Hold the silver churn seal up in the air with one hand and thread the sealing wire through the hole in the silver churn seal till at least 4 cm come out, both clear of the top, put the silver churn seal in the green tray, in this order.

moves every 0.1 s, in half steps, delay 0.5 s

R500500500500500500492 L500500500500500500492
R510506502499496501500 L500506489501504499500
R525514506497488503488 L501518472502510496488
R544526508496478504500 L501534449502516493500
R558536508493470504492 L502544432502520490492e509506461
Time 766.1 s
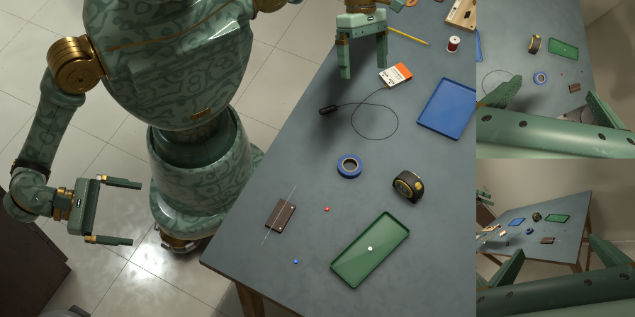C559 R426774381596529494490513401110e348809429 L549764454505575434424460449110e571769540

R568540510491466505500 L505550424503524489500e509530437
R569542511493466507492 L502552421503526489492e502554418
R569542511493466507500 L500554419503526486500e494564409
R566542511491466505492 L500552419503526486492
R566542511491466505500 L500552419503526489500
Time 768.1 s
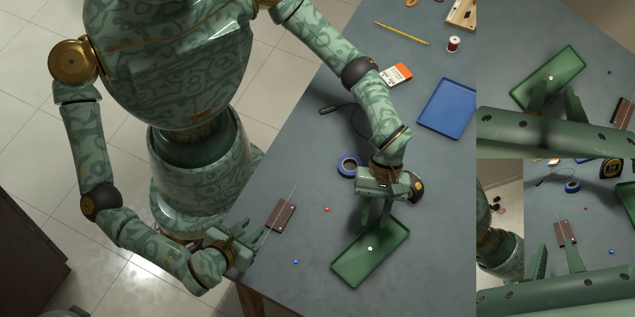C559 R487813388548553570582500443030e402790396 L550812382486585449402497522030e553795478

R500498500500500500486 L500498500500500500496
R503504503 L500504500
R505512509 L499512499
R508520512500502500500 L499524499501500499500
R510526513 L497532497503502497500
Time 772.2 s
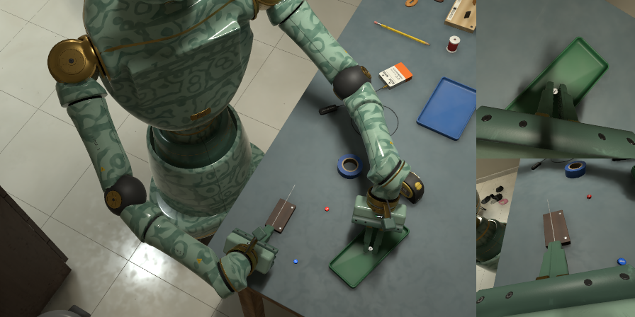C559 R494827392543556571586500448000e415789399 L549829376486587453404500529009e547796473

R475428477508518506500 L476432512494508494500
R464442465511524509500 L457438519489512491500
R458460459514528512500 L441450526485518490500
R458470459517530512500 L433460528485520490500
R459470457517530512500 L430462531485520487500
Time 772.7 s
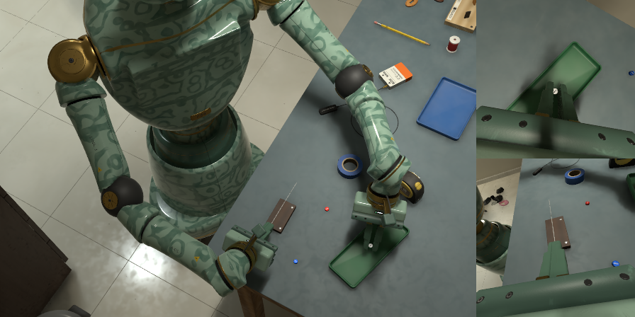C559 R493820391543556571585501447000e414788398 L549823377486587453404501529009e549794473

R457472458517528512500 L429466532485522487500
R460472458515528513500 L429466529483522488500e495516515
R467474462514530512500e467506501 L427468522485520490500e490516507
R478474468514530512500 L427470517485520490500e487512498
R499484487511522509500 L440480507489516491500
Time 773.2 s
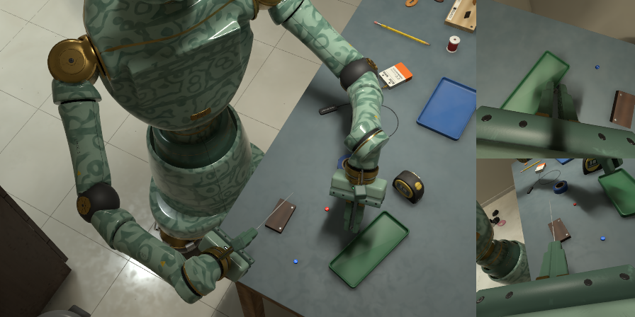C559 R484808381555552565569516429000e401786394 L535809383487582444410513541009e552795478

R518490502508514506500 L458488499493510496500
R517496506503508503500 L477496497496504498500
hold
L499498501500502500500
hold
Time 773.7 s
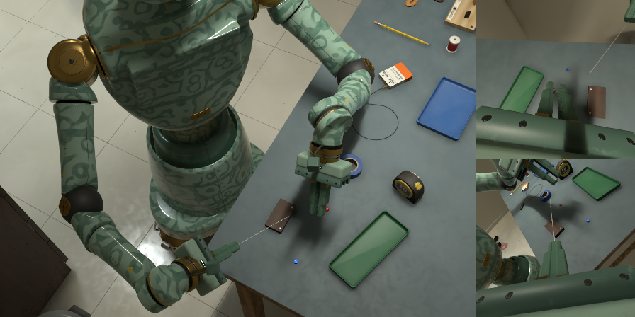C559 R475801371565550556546533417000e392787393 L517801389485575435421530553009e551799481

hold
hold
hold
R513494505 L500500503500500503500
R525488509 L500500503497502506500
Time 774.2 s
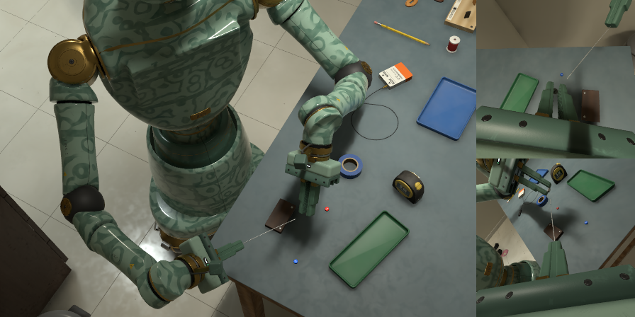C559 R478800372567550554541536416000e392788394 L513800389483573434423532555009e549799480

R527490511
R520494509 L500498500497502503500
R510498504
hold
hold
R500498503
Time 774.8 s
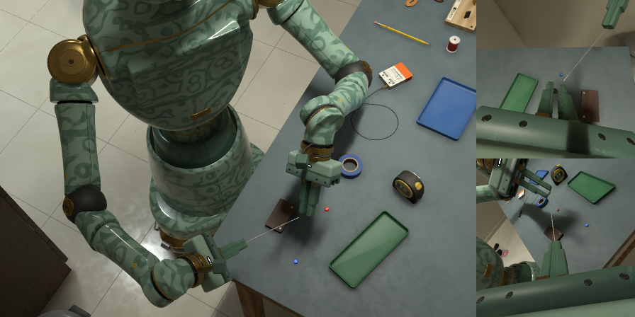C559 R480799372567550554541536416000e394788394 L513800389481573434423531556009e550800481

hold
hold
R501500501
hold
R504500504
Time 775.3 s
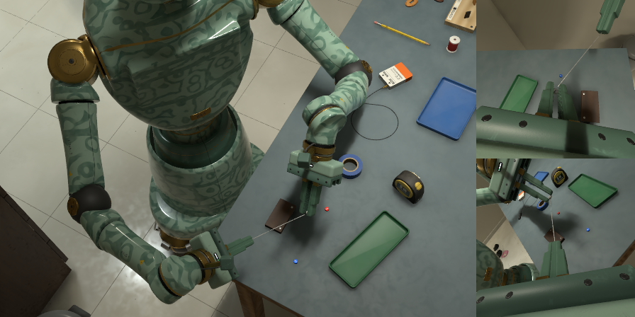C559 R483799374567550554541536416000e396787394 L513800389480571433423531556009e549800481

R506500503
R507500504
R507498504
hold
hold
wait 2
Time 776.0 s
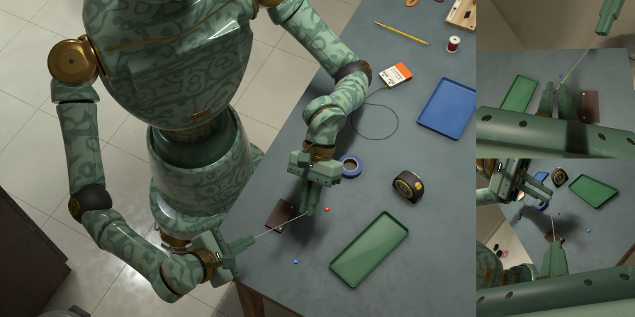C559 R484799374567550554541536416000e396788394 L513800389480572433423531556009e550800481

hold
R499498501
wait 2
R510500507
R522500512
R535498519
R545498524
R548500524
R548500524
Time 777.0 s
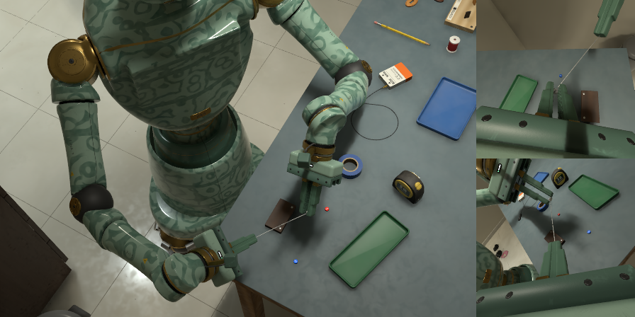C559 R485799375567550554541536416000e397788394 L513800389480572433423531556009e549800481

R549498525
R546498522
R536500518
R524500513
R513498507
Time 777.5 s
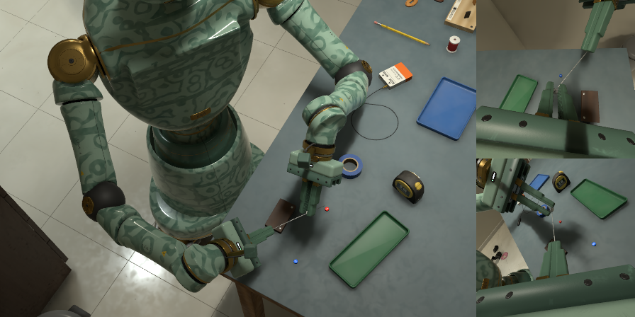C559 R496799380567550555541536416000e404788395 L513800389480572433423531556009e549800481

hold
hold
hold
hold
hold
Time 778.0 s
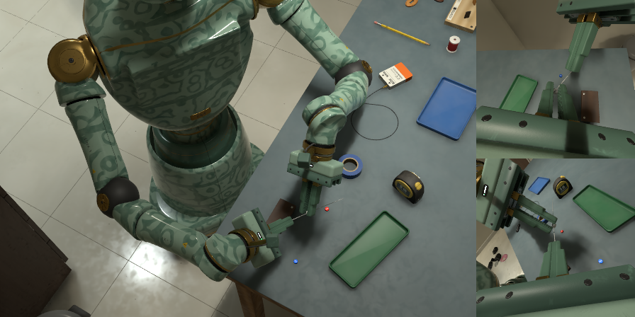C559 R505799384567550555541536416000e412787397 L513800389480572433423531556009e549800481

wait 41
R499500501500500500535
hold
hold
hold
R492492494e500502500
R465470472
R444450453 L504500499501498501500
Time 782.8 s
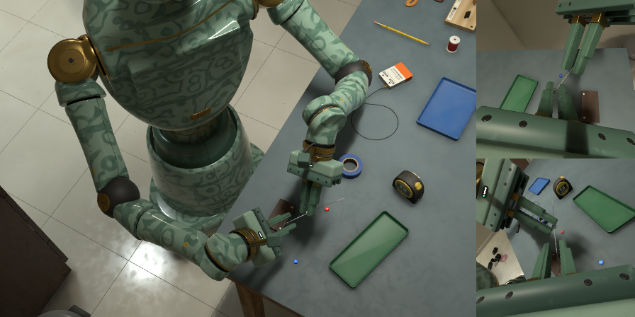C559 R505799384567550554541536416030e412787397 L513800389480572433423531556009e550800481

R435436446 L520506495506494503500
R440438452 L540516490510488507500
R457452464 L557522484515482510500
R472466477 L568526479520478512500
R488484490 L573528478520476512500e500486483
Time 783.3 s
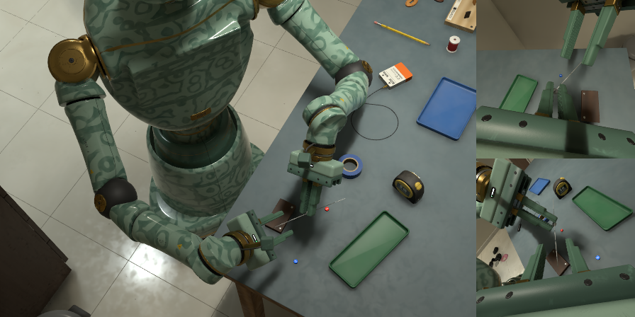C559 R501795380567550554541536416035e410787396 L513800389480572433423530556009e550800481

L573528478520474512500
R500498503 L574530479520474512500
L574534479518476510500
L568548479517480509500
L557558482513484507500
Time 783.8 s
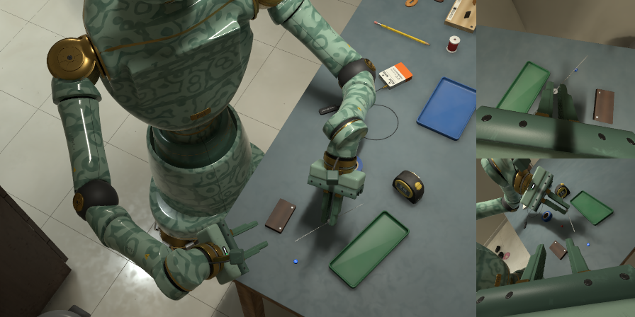C559 R489782370567550554541536416035e403777390 L527806384483579441413517547009e551797480

L537554490506490503500
L520540495
L507520499
hold
hold
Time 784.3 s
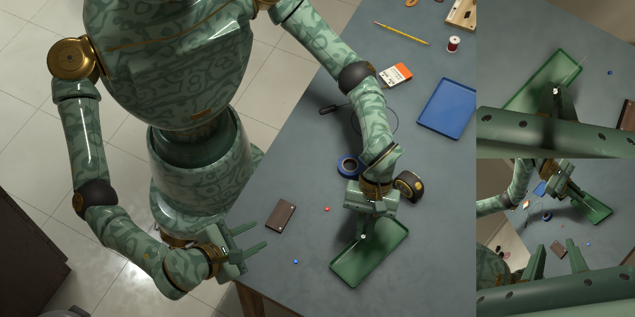C559 R488782371567550554541536416035e403776390 L545816378485586452405501530009e550793474

hold
hold
L499498501
hold
hold
hold
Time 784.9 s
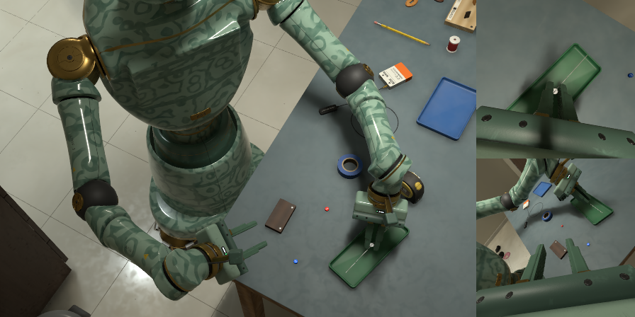C559 R489782371567550554541536416035e403776390 L549824376487587452404500527009e549794473

L499516501
L499530501
L499528501501500499500
L500514500
hold
L500500503
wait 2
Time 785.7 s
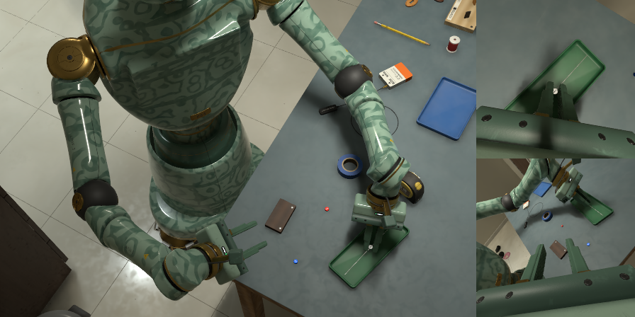C559 R489782371567550554541536416035e403776390 L549828376487587453404500527009e548795473

L500498500500500500517
hold
hold
hold
L499494501
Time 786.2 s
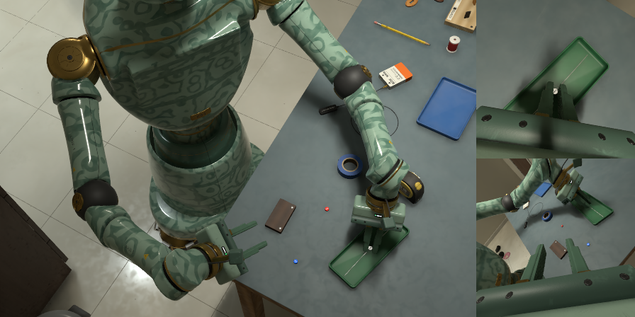C559 R489782371567550554541536416035e403776390 L549829376487587453404500527009e548796473

L500478503
L503458503
L510438510
L517426517
L525422523
L528426526
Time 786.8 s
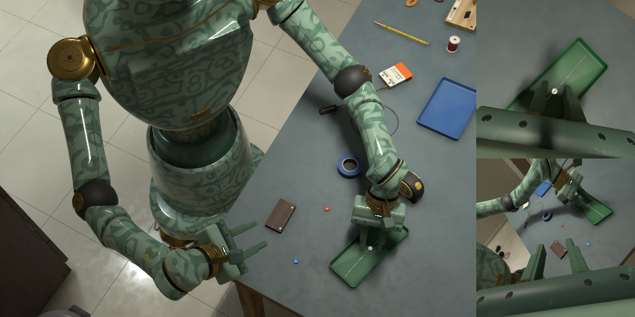C559 R489782371567550554541536416035e403776390 L549828376487587453404500527026e548795473

L524440522
L515460516
L508478509
hold
hold
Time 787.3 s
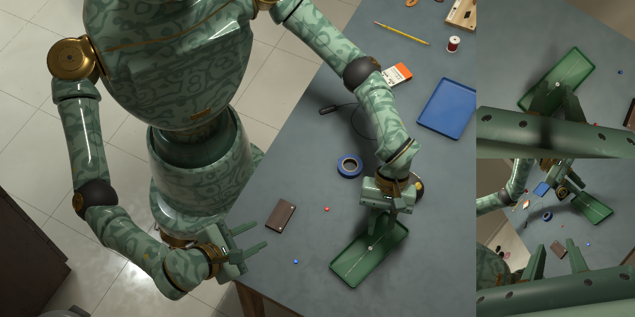C559 R489782371567550554541536416035e403776390 L554811380487587453404501527026e553789474

hold
hold
L499498501499500501500
hold
hold
hold
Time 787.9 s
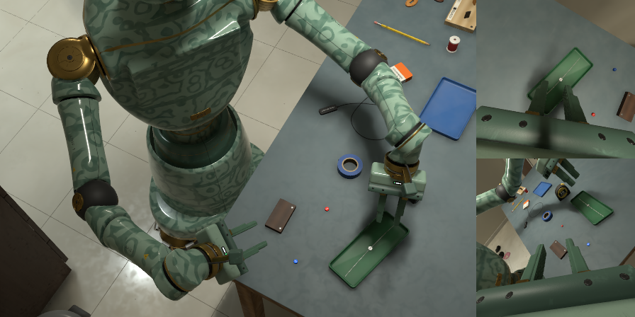C559 R489782371567550554541536416035e403776390 L557804383487587453404500527026e557785475

hold
hold
hold
hold
hold
hold
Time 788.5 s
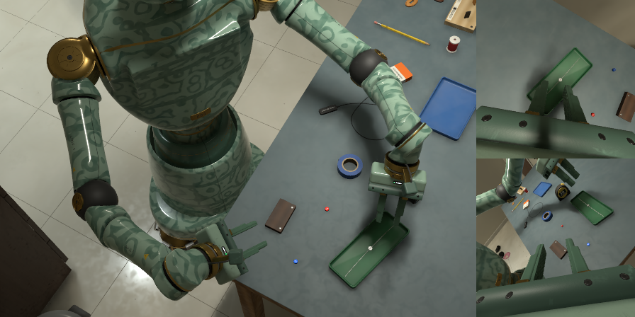C559 R489782371567550554541536416035e403776390 L557804383487587453404500527026e557785475

hold
hold
hold
hold
hold
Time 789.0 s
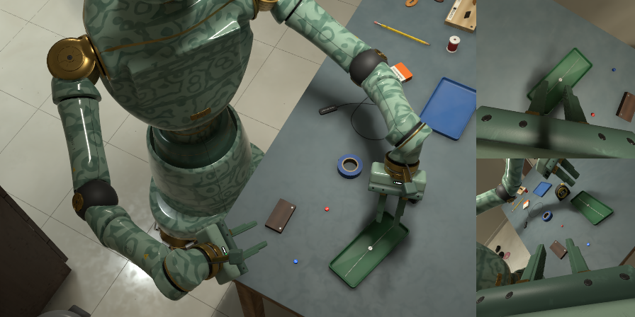C559 R489782371567550554541536416035e403776390 L557804383487587453404500527026e557785475

done
